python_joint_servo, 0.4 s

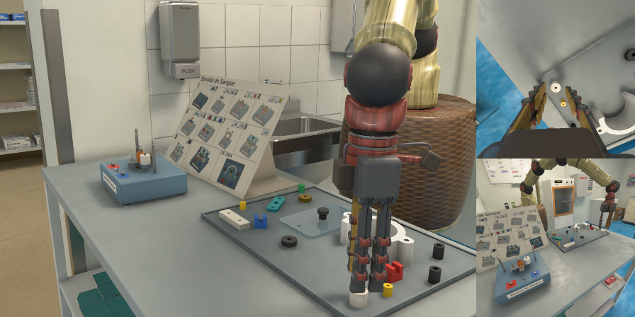R joints -14 50 20 56 0 53 64, 769 182 67, 0 -1 -100, -76 -65 0, 43. Torso joints 310. Camera 1337 393 401, -76 -58 -28, -61 79 0
arm.servo_j([-0.242, 0.871, 0.354, 0.981, -0.007, 0.927, 1.113])
arm.gripper.move(0.043)
torso.move(0.310)

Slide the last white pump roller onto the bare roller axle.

arm.servo_j([-0.242, 0.908, 0.363, 0.965, -0.007, 0.898, 1.113])
